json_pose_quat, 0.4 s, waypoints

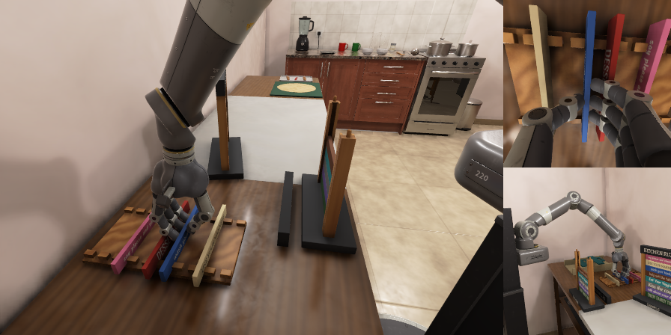R 623 -242 49, 7 -2 -100, 95 -31 7, 5, tips 0 -15 176, 30 13 178, 0 13 178, -30 13 178. Base. Camera 538 224 463, -13 -85 -51, -99 15 0
{"arm": {"position": [0.623, -0.242, 0.049], "rotation": [0.030, 0.808, 0.589, 0.022], "gripper": 0.005, "thumb": [0.000, -0.015, 0.176], "index": [0.030, 0.013, 0.178], "middle": [0.000, 0.013, 0.178], "ring": [-0.030, 0.013, 0.178]}, "base": [0.000, 0.000, 0.000]}

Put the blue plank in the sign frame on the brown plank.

{"arm": {"position": [0.620, -0.242, 0.111], "gripper": 0.000, "thumb": [0.000, -0.002, 0.170], "index": [0.030, 0.005, 0.175], "middle": [0.000, 0.008, 0.175], "ring": [-0.030, 0.006, 0.175]}}
